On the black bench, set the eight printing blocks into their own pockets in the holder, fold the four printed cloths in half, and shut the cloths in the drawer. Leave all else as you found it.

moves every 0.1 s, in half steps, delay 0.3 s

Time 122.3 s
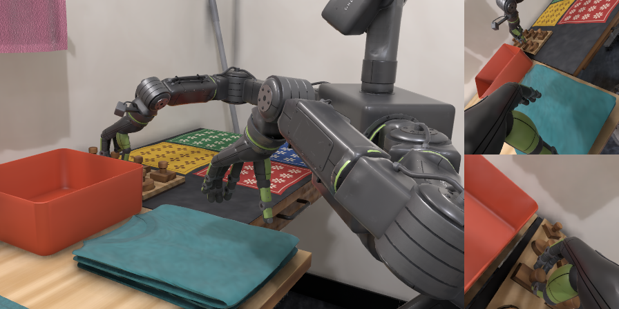C516 R428591552497600500410498544016t514530624i523561626m505561625r490543556l478542551e504546599 L508574444500600500560500420096t515512623i521394624m504394625r487393622l472396602e552548359

hold
Rt502512497i499493498m500494498
Rt500501500i500499500m500499500
Rt500498500i500502500m500502500
R502500500t500497500i500504500m500504500
Rt500492499i500510499m500510499r500499502l500499501
Rt501486499i500515499m500516499r500498504l500498504
Rt501490500i500512500m501512500r500497505l501497504
Rt501495500i500506500r500499506l501499505
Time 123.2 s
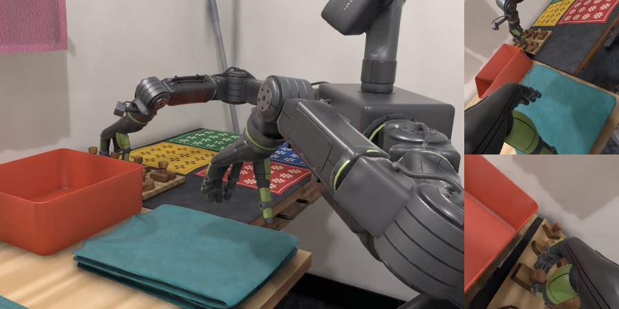C516 R428592552498600500410498544021t514527625i524564626m505563626r490543556l478542551e504546599 L508574444500600500560500420096t515512623i521394624m504394625r487393622l472396602e552548359

hold
Rr500500504l500500503
Rl500499502
Rr500500502l500500502
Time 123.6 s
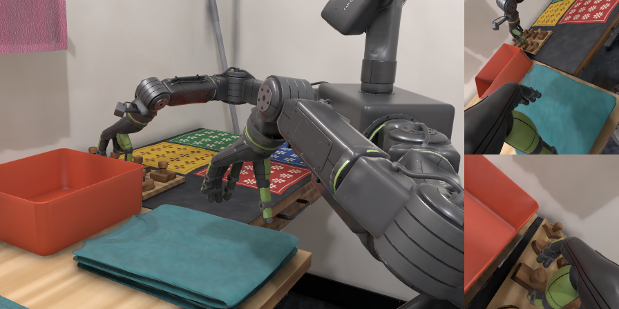C516 R428592552498600500410498544048t514515624i524578625m506578625r490540561l478539555e504546599 L508574444500600500560500420096t515512623i521394624m504394625r487393622l472396602e552548359

Rr500500501
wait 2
R502494500 L502496500
R502484500e500486500 L502486500e500488500
R502470500e500472500 L502470500e500472500
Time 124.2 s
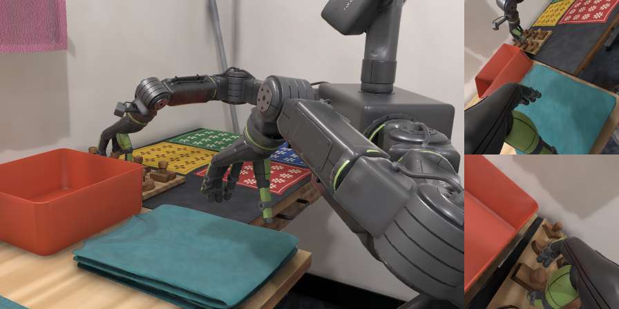C516 R428592552498600500410498544048t515515624i524578625m506578625r490540566l478539559e504546599 L508574444500600500560500420096t515512623i521394624m504394625r487393622l472396602e552548359

R502458500e500462500 L500458500e500460500
R502452500e500460500 L500452500e498458500
R502452500e500458500 L502452500e498460500
R500458500e500460500 L502458500e498460502
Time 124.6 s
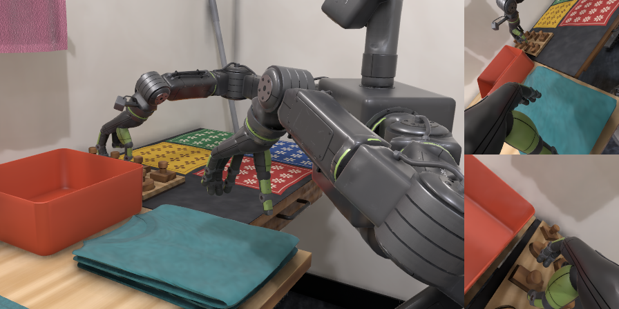C516 R428587553497600500410498544048t515515624i524578625m506578625r490540566l478539559e504543599 L508569444500600500560500420096t515512623i521394624m504394625r487393622l472396602e552545359

R500460500e500462500 L502462500e500462500
R502460500e500464500 L502462498e500464500
R502458500e500460500 L502458498e502462498
R502458500e500458500 L502458500e500458500
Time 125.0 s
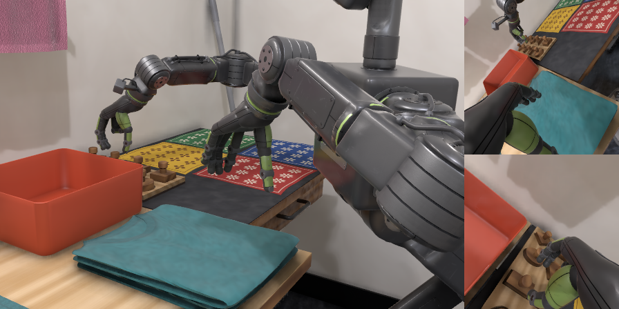C516 R428578553497600500410498544048t515515624i524578625m506578625r490540566l478539559e504534599 L508560444500600500560500420096t515512623i521394624m504394625r487393622l472396602e551536359

R502456500e500458500 L502458500e500458500
R502458500e500460500 L502460500e500460500
R502466500e500462500 L502468500e504462498
R502480500e500474500 L502480500e504472498
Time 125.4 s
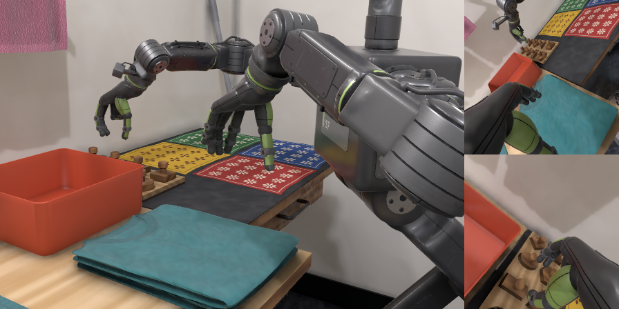C516 R428568553498600500410498544048t515515624i524578625m506578625r490540566l478539559e504525599 L508551444500600500560500420096t515512623i521394624m504394625r487393622l472396602e551528359

Le502490498
hold
hold
hold
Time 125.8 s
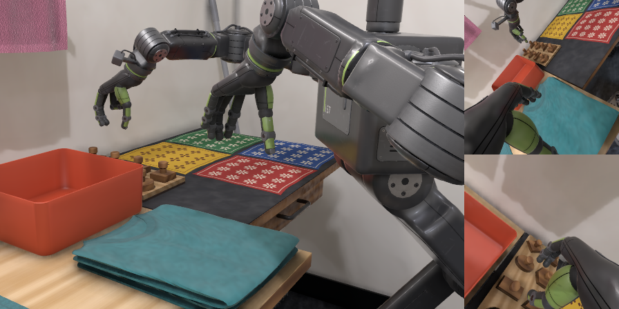C516 R428563553498600500410498544048t515515624i524578625m506578625r490540566l478539559e504517599 L507545444500600500560500420096t515512623i521394624m504394625r487393622l472396602e552520359

hold
B499499497
B494494489
B487488477
R507496505500500502500 L507496507 B481482465
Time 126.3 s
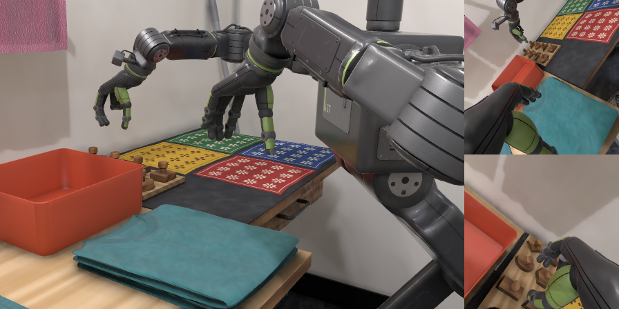C516 R428563553498600500410498544048t515515624i524578625m506578625r490540566l478539559e504517599 L508545444500600500560500420096t515512623i521394624m504394625r487393622l472396602e552520359

B475478455
R503498504 B469473445
B465470438
B461467431
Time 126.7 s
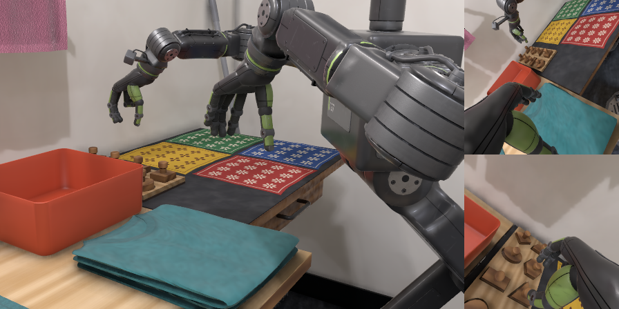C516 R436563567497600500413497550048t515515624i524578625m506578625r490540566l478539559e516517609 L509545453500600500555500417096t515512623i521394624m504394625r487393622l472396602e548520366

B459465427
B457464424
B457464424
B457464424
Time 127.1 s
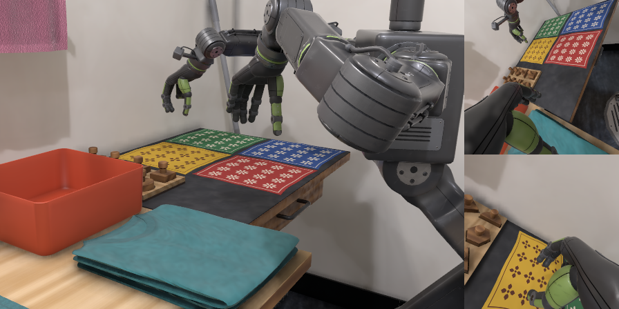C516 R467563606497600501424497565048t515515624i524578625m506578625r490540566l478539559e553517633 L517545481500600500538500408096t515512623i521394624m504394625r487393622l472396602e539520388

B460466428
B464469435
B467472442
B472476450
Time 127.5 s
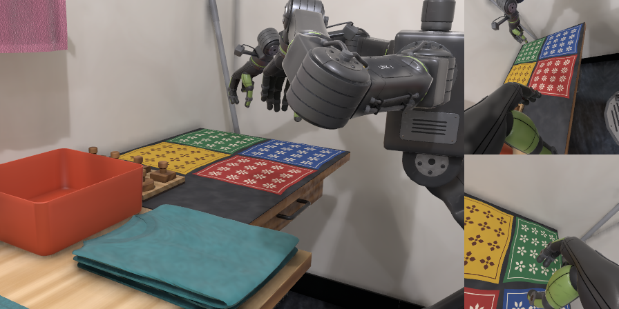C516 R515563647497600501442497581048t515515624i524578625m506578625r490540566l478539559e605517652 L535545514500600500516500401096t515512623i521394624m504394625r487393622l472396602e534520417

B478481460
B485485471
B491491483
hold
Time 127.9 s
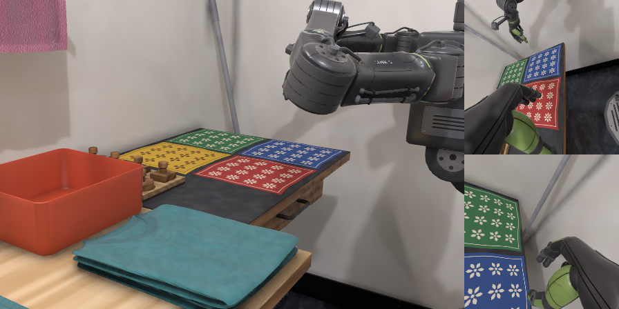C516 R558563669497600502457497590048t515515624i524578625m506578625r490540566l478539559e646517658 L553545535500600500498500400096t515512623i521394624m504394625r487393622l472396602e535520440

hold
hold
hold
hold
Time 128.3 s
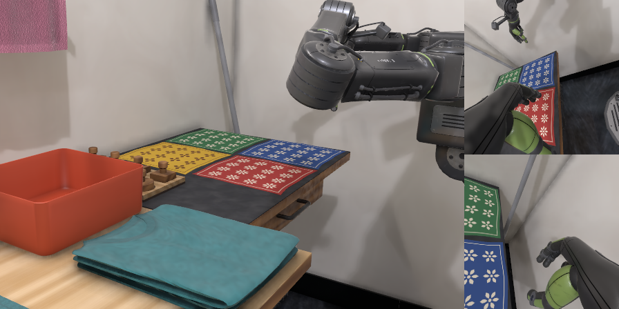C516 R573563675497600502463497593048t515515624i524578625m506578625r490540566l478539559e661517659 L560545541500600500492500400096t515512623i521394624m504394625r487393622l472396602e536520447

hold
hold
hold
hold
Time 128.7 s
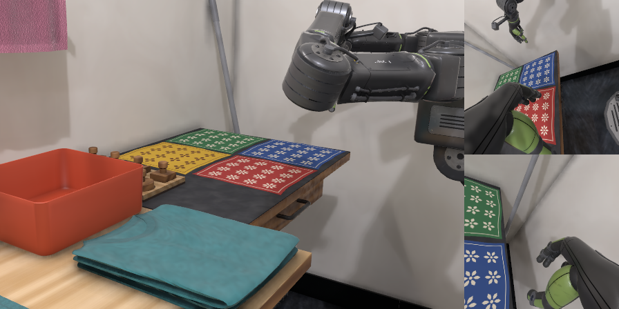C516 R572563674498600502463497593048t515515624i524578625m506578625r490540566l478539559e660517659 L559545540500600500492500400096t515512623i521394624m504394625r487393622l472396602e536520447

hold
Li501500500r500513502l500503502
Li502500500m501500500r501546492l502524507
Li502500500m502500500r502561468l506556494
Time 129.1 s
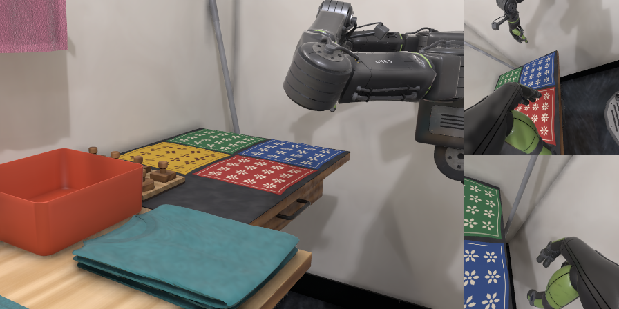C516 R572563674498600502463497593048t515515624i524578625m506578625r490540566l478539559e660517659 L559545541500600500492500400096t515512623i521394624m504394625r487393622l472396602e536520447

Lr502548450l507560465
Lr502520459l504536454
Ll501508468
Ll500499486
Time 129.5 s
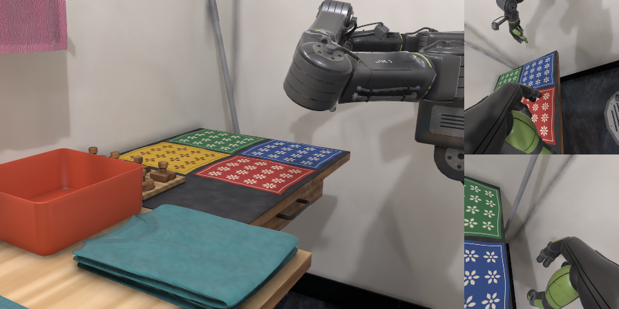C516 R572563674498600502463497593048t515515624i524578625m506578625r490540566l478539559e660517659 L560545541500600500492500400096t515512623i523395624m505394625r488441612l474426609e536520447

Rt500498500i500503500m500503500 Lt500498501i500503501m500502500r500499494
R502500498500498500500t500494500i500507500m500507500 L499502508500496500500t500488501i500515501m500512500
R500504498500494500500i500506500 L497510522500492500500t500489501
R498510498500488500500 L494516536500488500500t500487500i501511500m500512500
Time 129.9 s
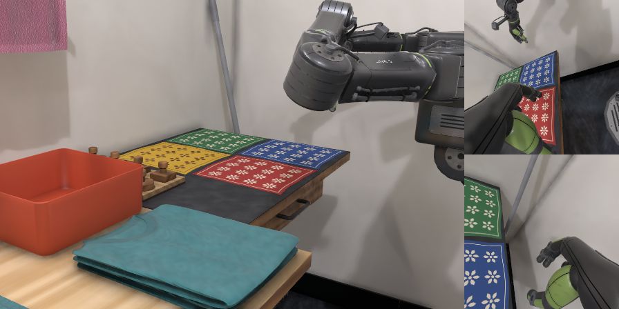C516 R572563674498600502463497593048t515515624i524578625m506578625r490540566l478539559e660517659 L560545541500600500492500400096t515512623i523394624m506394625r490461571l478461563e536520447

R498514498500484500500 L490520547500484500500t500488500m500512500
R498516498500482500500 L489524555500482500500t500494500i500504500m500505500
R496516498500482500500 L489528559500480500500t500495500i500504500m500505500
R497518496500482500500 L489528559502480502500i500504500
